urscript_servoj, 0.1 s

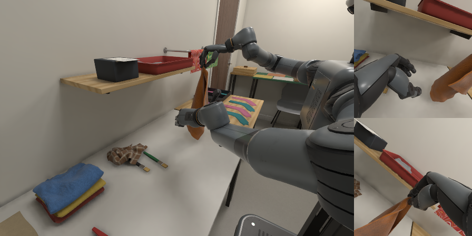R joints 67 70 -46 131 42 -78 69, 585 -107 1209, 43 5 -90, 89 12 44, 0, tips 15 38 124, 24 51 125, 6 53 125, -13 48 121. L joints 43 92 -69 134 7 -22 143, 529 124 1012, 19 -76 -63, -97 -24 0, 43, tips 17 -17 124, 26 -77 124, 6 -77 125, -15 -78 121. Torso joints 648. Base. Camera 263 689 1317, 46 -77 -43, -85 -52 2
servoj([1.1663, 1.2180, -0.7950, 2.2913, 0.7380, -1.3547, 1.2095]) # right
rq_move(255) # right
set_thumb([0.015, 0.038, 0.124]) # right
set_index([0.024, 0.051, 0.125]) # right
set_middle([0.006, 0.053, 0.125]) # right
set_ring([-0.013, 0.048, 0.121]) # right
servoj([0.7573, 1.6142, -1.2000, 2.3423, 0.1165, -0.3890, 2.5031]) # left
rq_move(141) # left
set_thumb([0.017, -0.017, 0.124]) # left
set_index([0.026, -0.077, 0.124]) # left
set_middle([0.006, -0.077, 0.125]) # left
set_ring([-0.015, -0.078, 0.121]) # left
set_torso([0.648])
set_base([0.000, 0.000, 0.0000])

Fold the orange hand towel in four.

servoj([1.1517, 1.2178, -0.8015, 2.2934, 0.7203, -1.3454, 1.2146]) # right
set_thumb([0.023, 0.080, 0.099]) # right
set_index([0.022, 0.025, 0.111]) # right
set_middle([0.006, 0.039, 0.117]) # right
set_ring([-0.013, 0.047, 0.121]) # right
servoj([0.7868, 1.5874, -1.2208, 2.3124, 0.1509, -0.3302, 2.4487]) # left
set_index([0.026, -0.077, 0.125]) # left
set_ring([-0.016, -0.077, 0.121]) # left
set_base([0.000, 0.000, 0.0001])
